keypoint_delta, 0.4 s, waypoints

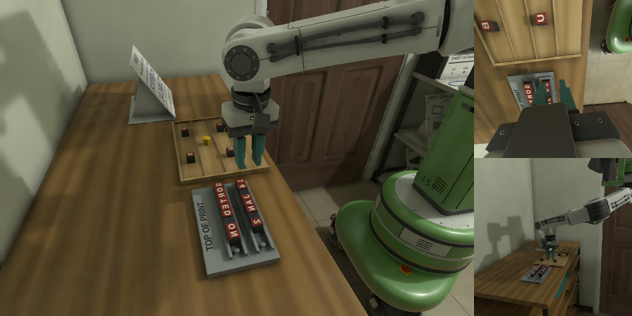R 24 333 453, 0 100 0, 94 0 33, 26. Base. Camera 412, 0 59 81, 100 0 0

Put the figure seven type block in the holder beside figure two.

R484500663502500497499500505 B500500500
